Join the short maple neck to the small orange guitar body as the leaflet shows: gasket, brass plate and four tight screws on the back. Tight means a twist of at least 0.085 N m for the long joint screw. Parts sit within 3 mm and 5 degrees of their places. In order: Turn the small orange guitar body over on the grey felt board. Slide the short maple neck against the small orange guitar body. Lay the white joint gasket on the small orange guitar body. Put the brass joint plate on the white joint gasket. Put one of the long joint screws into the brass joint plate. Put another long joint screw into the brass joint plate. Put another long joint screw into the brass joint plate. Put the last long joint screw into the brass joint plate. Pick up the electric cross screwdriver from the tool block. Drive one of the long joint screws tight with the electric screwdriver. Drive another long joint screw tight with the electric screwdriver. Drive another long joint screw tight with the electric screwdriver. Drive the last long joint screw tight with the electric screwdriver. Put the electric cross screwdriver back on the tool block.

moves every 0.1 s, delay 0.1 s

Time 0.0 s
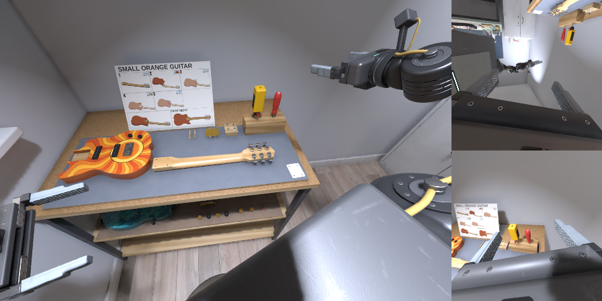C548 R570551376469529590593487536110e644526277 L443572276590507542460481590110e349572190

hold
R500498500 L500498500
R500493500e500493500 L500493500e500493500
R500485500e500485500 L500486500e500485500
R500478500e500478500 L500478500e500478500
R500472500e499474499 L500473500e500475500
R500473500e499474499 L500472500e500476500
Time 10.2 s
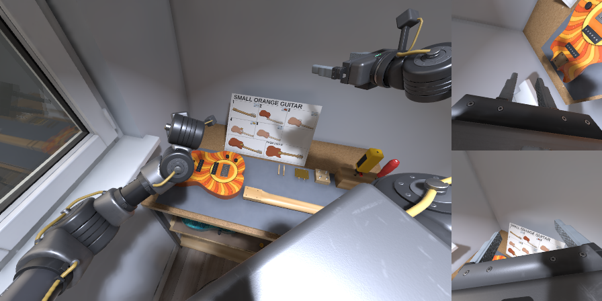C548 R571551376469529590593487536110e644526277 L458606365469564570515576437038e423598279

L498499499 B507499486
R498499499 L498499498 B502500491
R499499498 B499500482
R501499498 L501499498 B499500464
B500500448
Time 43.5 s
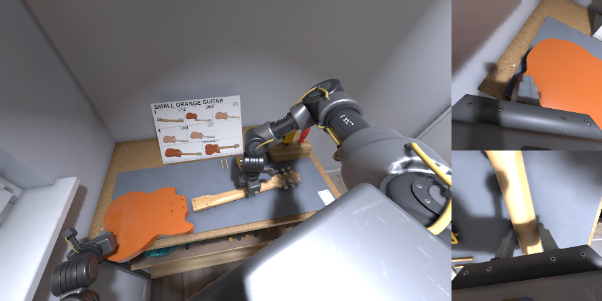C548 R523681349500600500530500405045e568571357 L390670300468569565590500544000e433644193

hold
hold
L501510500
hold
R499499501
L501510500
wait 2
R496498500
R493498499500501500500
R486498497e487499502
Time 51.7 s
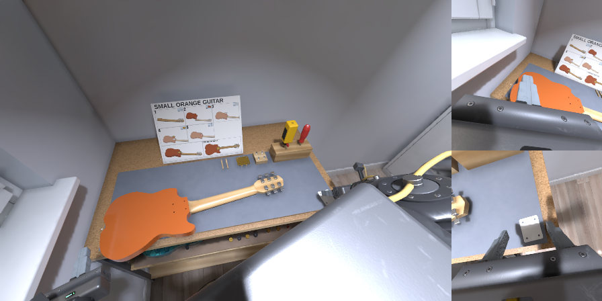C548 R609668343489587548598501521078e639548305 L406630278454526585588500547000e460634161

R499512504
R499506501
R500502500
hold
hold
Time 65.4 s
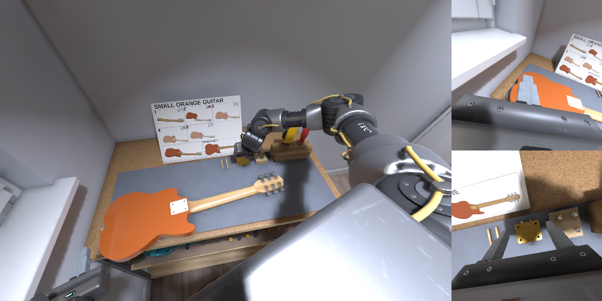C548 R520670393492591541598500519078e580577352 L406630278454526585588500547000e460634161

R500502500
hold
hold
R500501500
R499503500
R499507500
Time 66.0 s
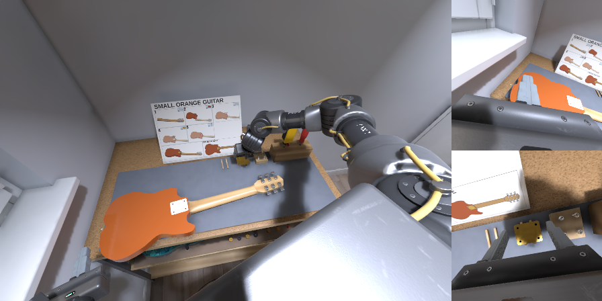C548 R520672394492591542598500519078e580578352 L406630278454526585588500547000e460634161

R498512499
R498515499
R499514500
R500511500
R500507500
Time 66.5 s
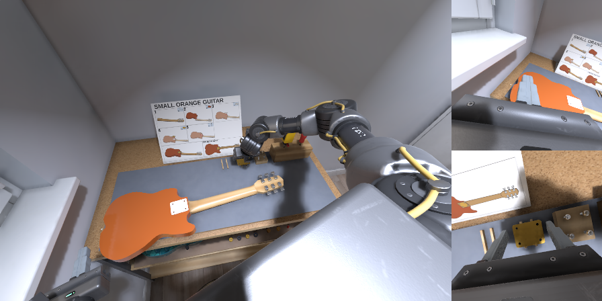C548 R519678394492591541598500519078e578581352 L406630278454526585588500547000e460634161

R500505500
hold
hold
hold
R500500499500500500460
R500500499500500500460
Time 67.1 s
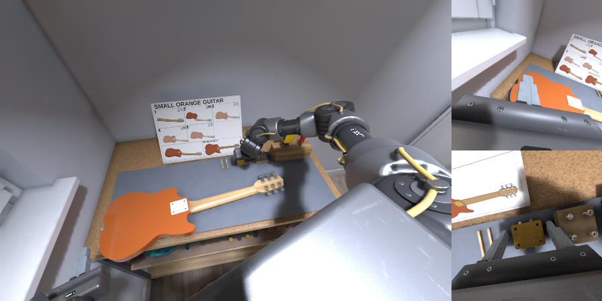C548 R519679394492591542598500519078e577583351 L406630278454526585588500547000e460634161

R500500500500500500460
R500500500500500500460
R500499500500500500490
R499497500500500500490
R499494500500500500490
R497488496
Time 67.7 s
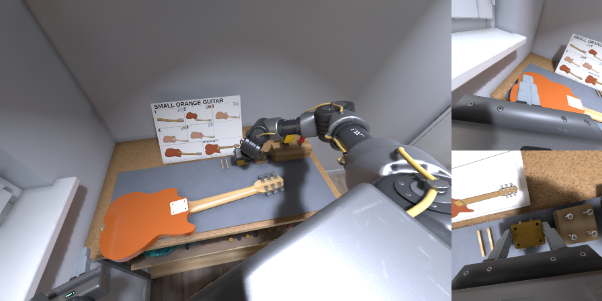C548 R519679394492591542598500519063e577582351 L406630278454526585588500547000e460634161

R494480492
R487471484
R480466476500499500500
R472467466e483487509
R466472460500498500500
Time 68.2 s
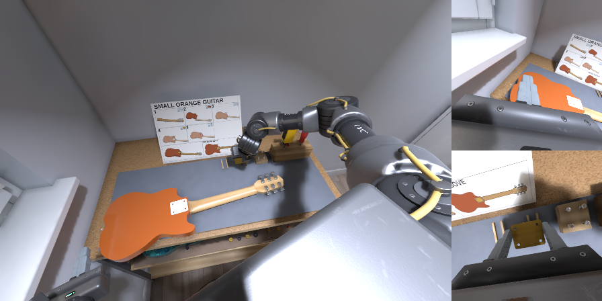C548 R515669388492591542598500519063e577578353 L406630278454526585588500547000e459634161

R461482453
R458490450499498499500e449499509
R456496448500497499500e435489510
R455499447500497500500e423479507
R456500447500497500500e414471501
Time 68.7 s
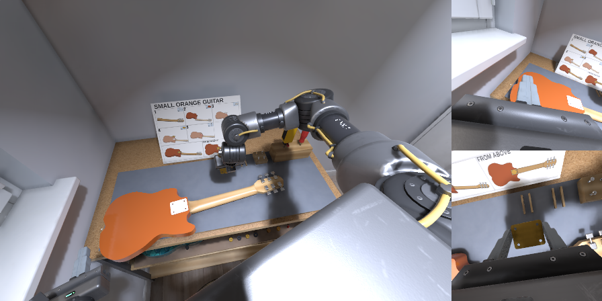C548 R496660365490591541597501523063e557575357 L406630278454526585588500547000e460634161

R457500447499497499500e409470492
R458499447500497499500e408473482
R459500449500497499500e414480473
R460500451e423485468
R463502455500498500500e434491464
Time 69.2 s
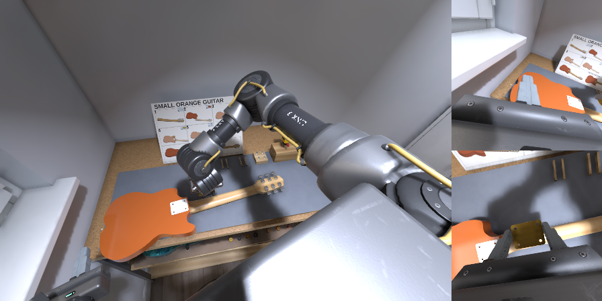C548 R476660340488590541596500528063e515563351 L406630278454526585588500547000e460634161

R466503458e447499466
R470505463500499500500e459506469
R474505467499499500500
R479505474
R485503481
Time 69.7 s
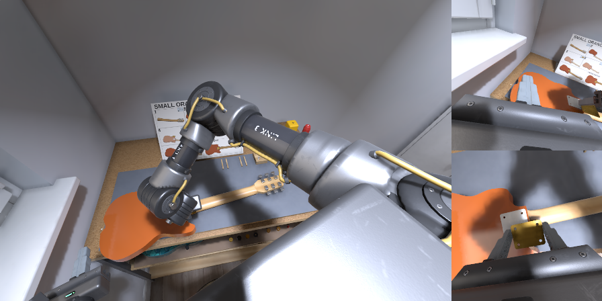C548 R460662320487590541595500530063e490563335 L406630278454526585588500547000e460634161

R490502488
R495501494
hold
hold
hold
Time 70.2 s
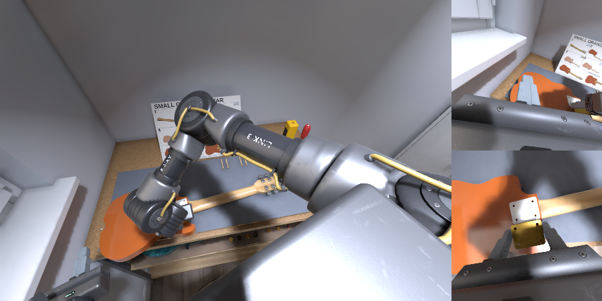C548 R455663314487591540595500531063e486565330 L406630278454526585588500547000e460634161

R499500504
R498501508
R496502516499500500500
R494503521
R493504524499500500500
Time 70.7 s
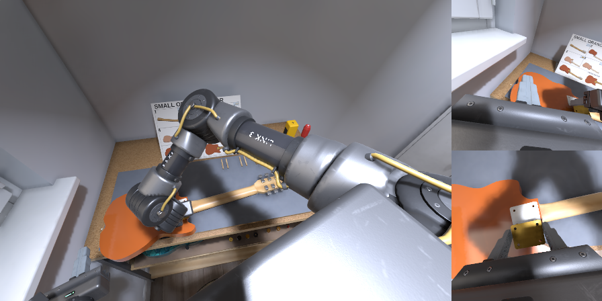C548 R454664319487591540595500531063e488564332 L406630278454526585588500547000e460634161

R493505523499500500500
R495506517
R497507511
R498507505
R499506503
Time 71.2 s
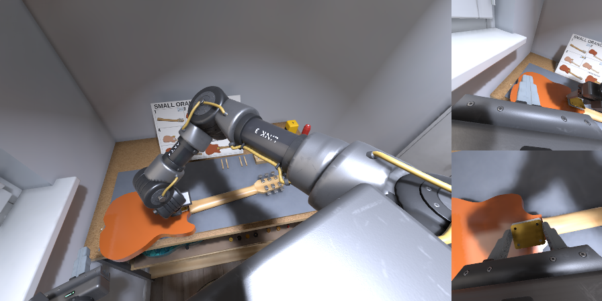C548 R452667327487591539595500531063e492565336 L406630278454526585588500547000e460634161

R500504501
hold
R500501500
hold
hold
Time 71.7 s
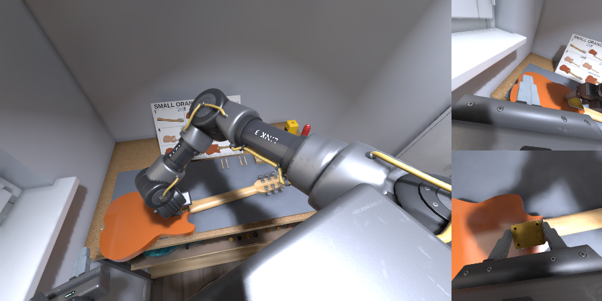C548 R451668327487591539595501531063e493567336 L406630278454526585588500547000e460634161

hold
R501500500500500500510
hold
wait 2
R500498500
R500495500
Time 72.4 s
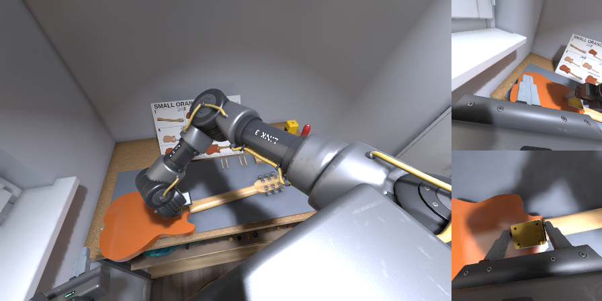C548 R452668327487591539595501531073e493567337 L406630278454526585588500547000e460634161

R500489500
R500484500
R500483499
R500486500
R500492500
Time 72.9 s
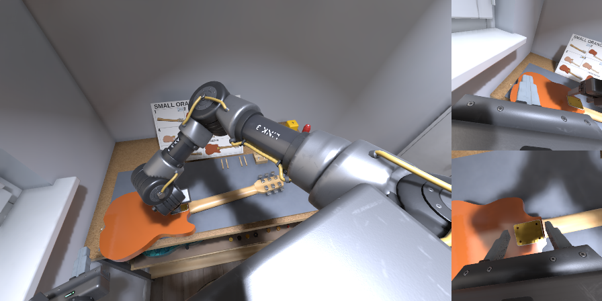C548 R452662327487591539595501531073e493563337 L406630278454526585588500547000e460634161

R500496500
hold
hold
hold
R505500504499500499460e504496504
R512500509498500499460e511495509
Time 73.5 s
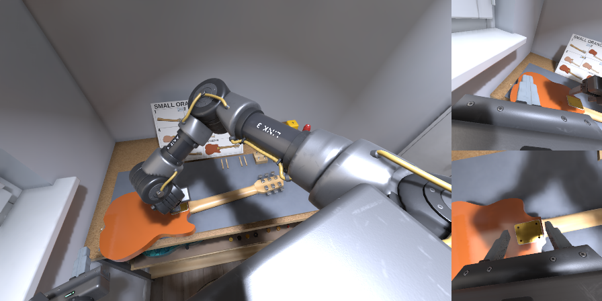C548 R452661327487591539595501531073e493561338 L406630278454526585588500547000e460634161

R523500517498501499460e522494518
R535501523497501499460e535494526
R546501532495502499465e550494531
R553500537494502499500e563492535
R556500539494503499500e569491533
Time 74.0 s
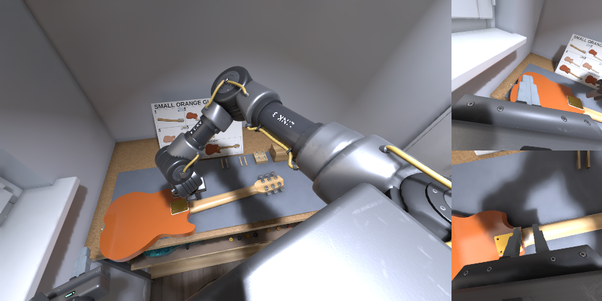C548 R467661338490594534596500529019e506559347 L406630278454526585588500547000e460634161

R557500540494502499500e571491526
R556500539494502499500e574495520
R556500539494502498500e578502515
R557500539494503498500e574502508
R557501540494503498500e567498503
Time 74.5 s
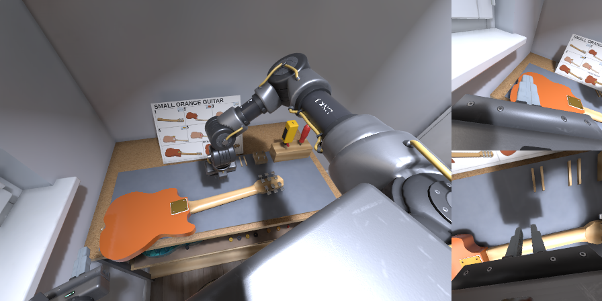C548 R497661360494597524597500525018e548556360 L406630278454526585588500547000e459634161

R557500540494502499500e560491499
R556500539494502499500e557497495
R556499539494502499500e552503492
R555500538494503498500
R552503537495502499500
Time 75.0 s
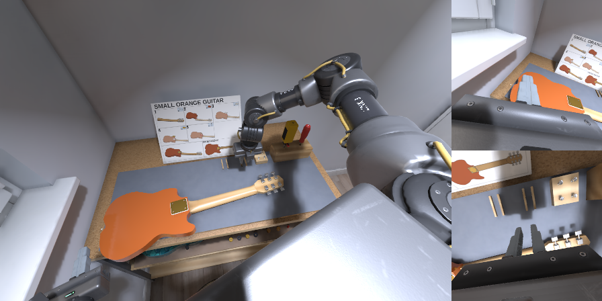C548 R522661378496599515598501521018e570555359 L406630278454526585588500547000e460634161

R545506532496502499500
R533510523497501499500
R522512516498501499500
R511511508
R504509503
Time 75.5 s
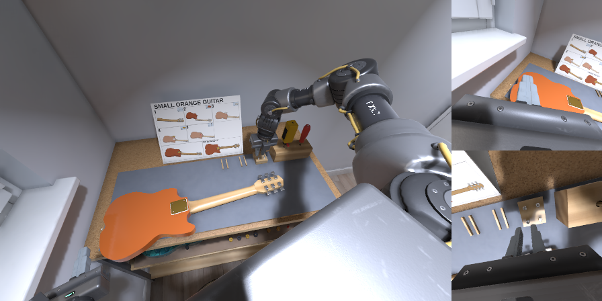C548 R539666390498600509598500519018e580558356 L406630278454526585588500547000e460634161

hold
hold
hold
R500502500
R499505501
R499509501
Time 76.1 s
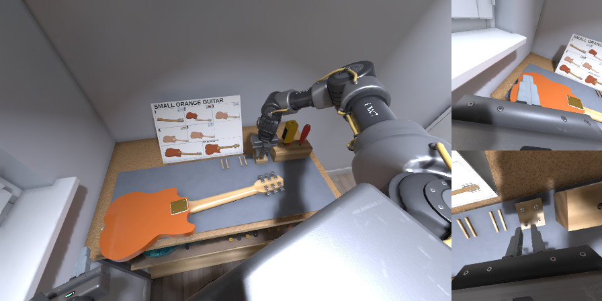C548 R539667390498600509598500519018e580559356 L406630278454526585588500547000e460634161

R498512501
R499512500
R499510500
R500507500
R500505500
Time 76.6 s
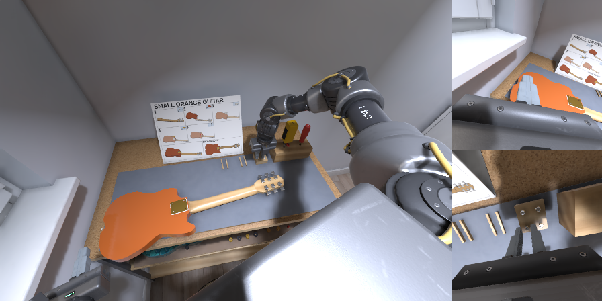C548 R539673391498600509598500519018e577563356 L406630278454526585588500547000e460634161

hold
R500500500
hold
hold
R500500500500500500482
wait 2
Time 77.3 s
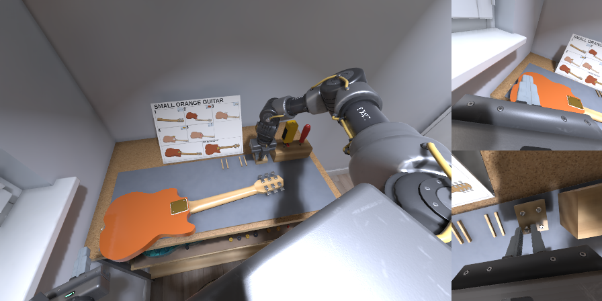C548 R539674391498600509598500519017e577563356 L406630278454526585588500547000e460634161

hold
R500499500
R500497500
R500494500
R500488500
R499481499
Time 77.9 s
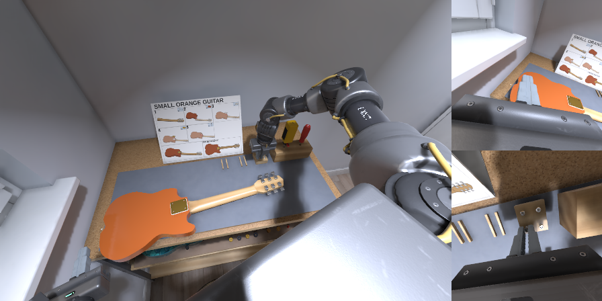C548 R539672391498600509598500519008e578562356 L406630278454526585588500547000e460634161

R497473497
R492468494
R481469487
R468474479499499499500
R455482470499498499500
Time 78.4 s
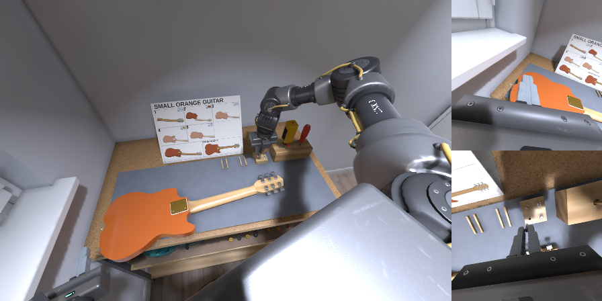C548 R536660389498600509598501519008e580555356 L406630278454526585588500547000e459634161

R446488464
R440495459500498500500e456498509
R438498458500497500500
R438499458500497500500
R437499457500497500500
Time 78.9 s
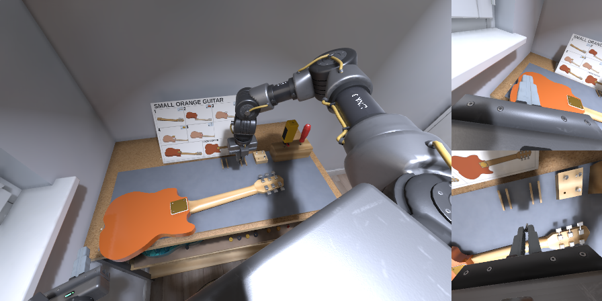C548 R507654369498600509597500523008e558553360 L406630278454526585588500547000e460634162

R437500457499497500500
R437500457499497500500
R437500457500497500500e434504489
R439500458500497500500e433503484
R441501460500497501500
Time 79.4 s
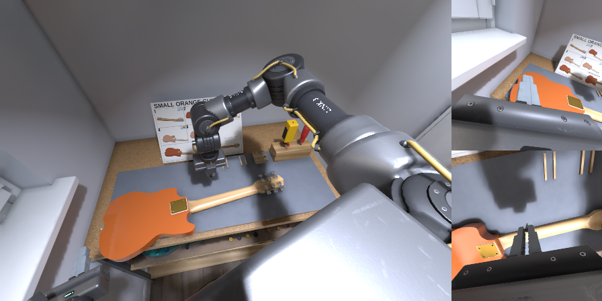C548 R480654350498600508596500527008e533556358 L406630278454526585588500547000e460634161

R444502462500497501500
R451503466
R457504470500499500500
R466505476
R474505483
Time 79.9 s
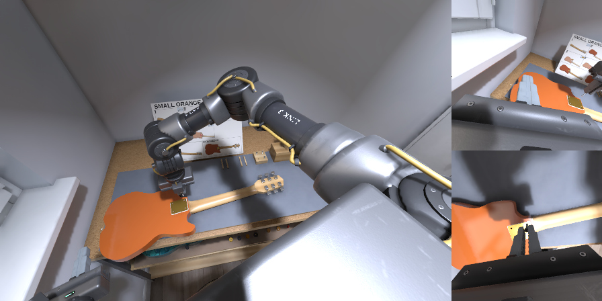C548 R454656332497600508595500530008e506560347 L406630278454526585588500547000e460634161

R483504489
R490503493
R495501497
hold
R500500500
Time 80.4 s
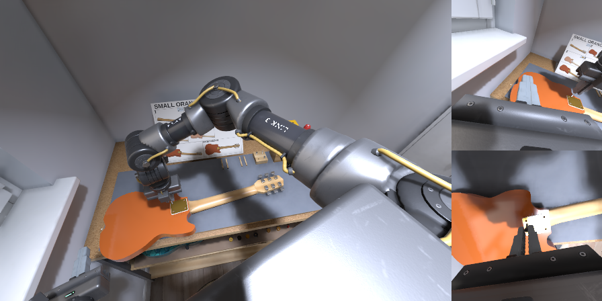C548 R446658326497600508595500530008e498562341 L406630278454526585588500547000e460634161

hold
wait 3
R500501500
R500503501
R499504501
R499505502
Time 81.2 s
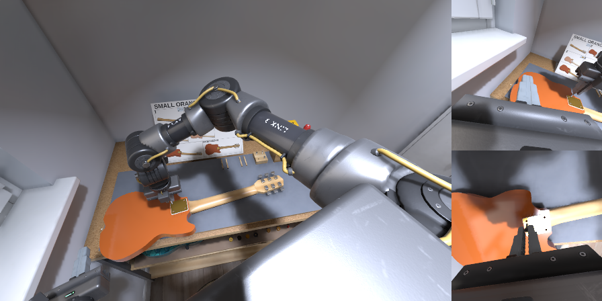C548 R446658326497600508595500531008e498562342 L406630278454526585588500547000e460634161

R499505502
R500505502
R500505501
R500506500
R500506500
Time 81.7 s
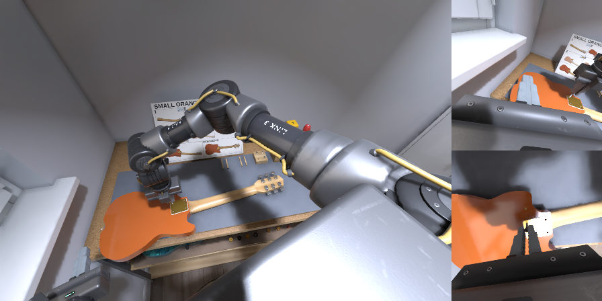C548 R445661327497600508595500531008e498564341 L406630278454526585588500547000e460634161

R500506500
R500506500
R500506500
R500506500
R500506500
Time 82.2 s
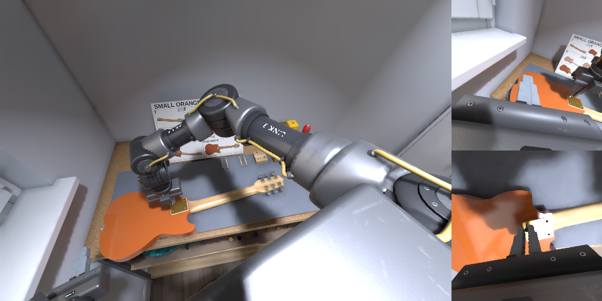C548 R445664327497600508595500531008e497566340 L406630278454526585588500547000e460634161

R500506500
R500506500
R500505500
R500504500
hold
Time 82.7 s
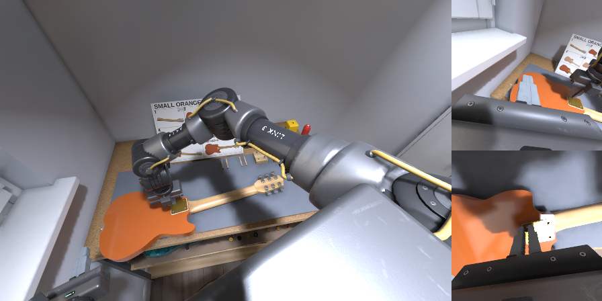C548 R446667327498600508595500531008e497568340 L406630278454526585588500547000e460634161

hold
R500500500
hold
hold
hold
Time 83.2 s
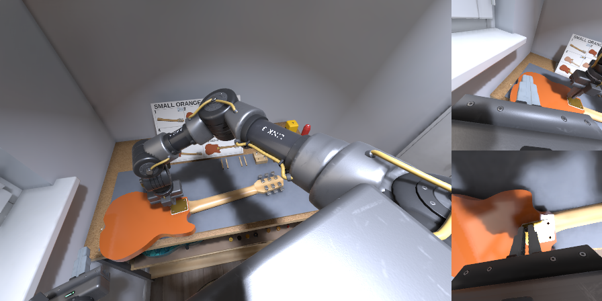C548 R446667327497600508595500530008e497569340 L406630278454526585588500547000e460634161

hold
hold
R500500500500500500510
R499500500
hold
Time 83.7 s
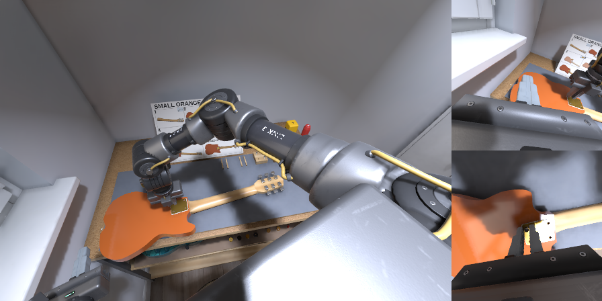C548 R445667327497600508595500531018e497569340 L406630278454526585588500547000e460634161

hold
R501499500
R501497500
R502494501
R507491505
R516489510
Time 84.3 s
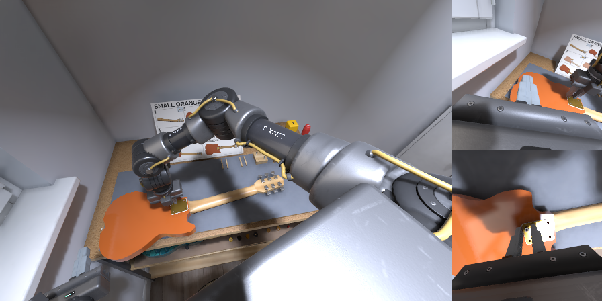C548 R446666327497600508595500531018e497568340 L406630278454526585588500547000e460634161

R531490519500501500500
R544492528500502500500
R555495535500502500500
R561498538500502500500
R562500539500502500500e561492523
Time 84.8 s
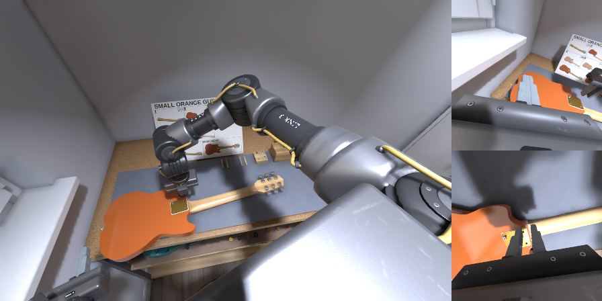C548 R461662338497600508596500529018e514564351 L406630278454526585588500547000e460634161

R562499539500502500500
R563499540500502500500
R563499539500502500500
R563500540500503499500
R563499539e558492501
